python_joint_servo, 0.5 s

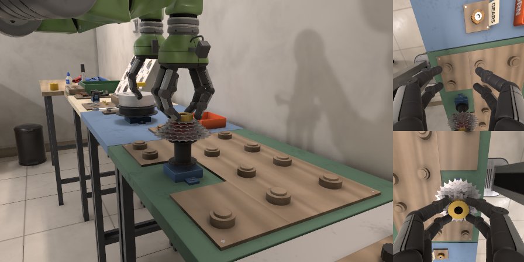R joints -35 -29 62 74 52 -138 -93, 362 -1 129, -1 0 -100, -100 -1 1, 29, tips 19 -24 146, 18 21 145, -18 21 145, -18 -21 145. L joints 4 -37 62 85 124 143 -71, 382 220 141, 0 0 -100, 98 -19 0, 62, tips 18 39 146, 18 -39 147, -18 -39 147, -18 39 147. Torso joints 832. Base. Camera 104 -527 245, 47 85 -25, 88 -48 1
right.servo_j([-0.610, -0.500, 1.083, 1.292, 0.911, -2.403, -1.626])
right.gripper.move(0.029)
right.move_thumb(0.019, -0.024, 0.146)
right.move_index(0.018, 0.021, 0.145)
right.move_middle(-0.018, 0.021, 0.145)
right.move_ring(-0.018, -0.021, 0.145)
left.servo_j([0.074, -0.647, 1.083, 1.489, 2.167, 2.489, -1.242])
left.gripper.move(0.062)
left.move_thumb(0.018, 0.039, 0.146)
left.move_index(0.018, -0.039, 0.147)
left.move_middle(-0.018, -0.039, 0.147)
left.move_ring(-0.018, 0.039, 0.147)
torso.move(0.832)
base.move(0.000, 0.000, 0.000)

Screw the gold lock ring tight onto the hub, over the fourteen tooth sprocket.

right.servo_j([-0.610, -0.499, 1.080, 1.293, 0.911, -2.403, -1.641])
right.gripper.move(0.024)
right.move_thumb(0.019, -0.023, 0.146)
right.move_index(0.018, 0.021, 0.147)
right.move_middle(-0.018, 0.021, 0.146)
right.move_ring(-0.018, -0.020, 0.146)
left.gripper.move(0.063)
left.move_index(0.018, -0.040, 0.147)
left.move_middle(-0.018, -0.039, 0.146)
left.move_ring(-0.018, 0.040, 0.147)
